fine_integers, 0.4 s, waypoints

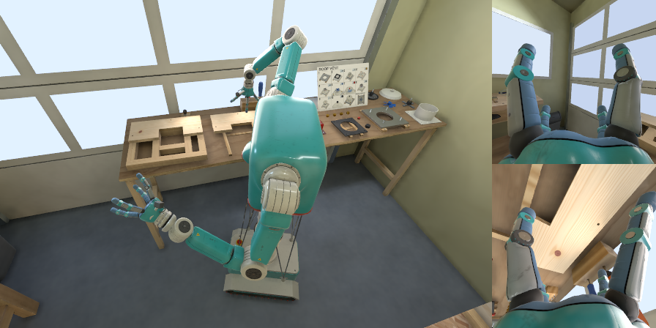R 204 -593 150, 7 -12 -99, 12 -98 13, 126, tips 0 -73 123, 94 0 110, 0 73 123, -93 0 111. L 514 279 296, 83 -24 51, -55 -52 65, 126, tips 0 73 123, 73 0 123, 0 -73 123, -73 0 123. Base. Camera 99 714 910, 5 -71 -70, -99 -10 3
20388,-59277,14977,30088,1893,980,12610,0,-7304,12297,9440,0,11021,0,7270,12299,-9327,0,11115,51444,27851,29551,11614,3443,18002,12610,0,7273,12312,7280,0,12308,0,-7280,12308,-7280,0,12308,0,0,0

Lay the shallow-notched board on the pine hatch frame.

22625,-61739,5933,31003,5189,95,12553,0,-7294,12302,9637,0,10826,0,7231,12305,-9615,0,10826,51493,27857,29533,11615,3445,18000,12610,0,7274,12311,7282,0,12307,0,-7282,12307,-7282,0,12307,9,-2,4
